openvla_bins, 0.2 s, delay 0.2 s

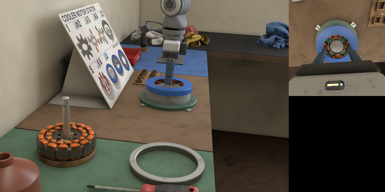R 79 -60 1052, -5 94 35, 14 -34 93, 71. Camera 382, 5 -94 -34

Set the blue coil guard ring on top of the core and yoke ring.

140 105 114 128 128 128 252
